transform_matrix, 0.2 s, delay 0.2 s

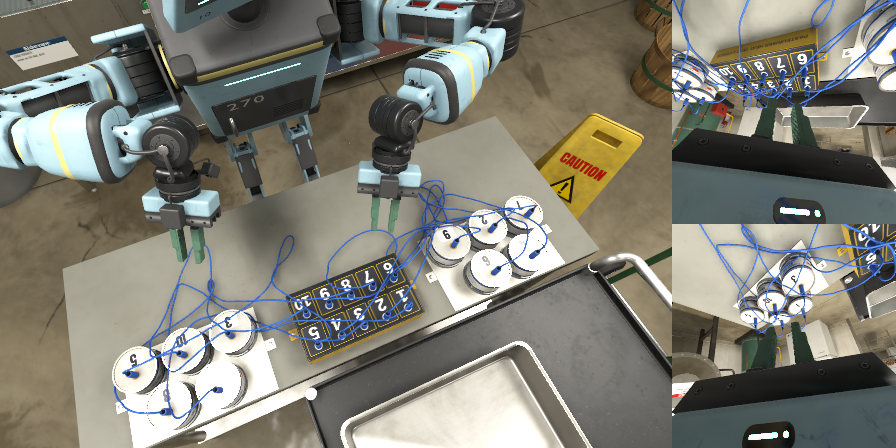R 491 -248 242, 51 -27 -82, 48 88 1, 22. L 550 109 200, 50 -26 -82, 47 88 0, 22. Base. Camera 825 -92 876, -41 15 -90, 37 93 -1
right matrix: -0.716 0.479 0.508 0.491 0.396 0.878 -0.268 -0.248 -0.574 0.009 -0.819 0.242; gripper: 0.022
left matrix: -0.728 0.466 0.504 0.550 0.384 0.885 -0.263 0.109 -0.568 0.002 -0.823 0.200; gripper: 0.022
base: 0.000 0.000 0.000

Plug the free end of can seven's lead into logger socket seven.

right matrix: -0.717 0.479 0.507 0.491 0.396 0.878 -0.269 -0.248 -0.574 0.008 -0.819 0.242
left matrix: -0.731 0.465 0.500 0.511 0.384 0.885 -0.263 0.204 -0.564 0.000 -0.826 0.221
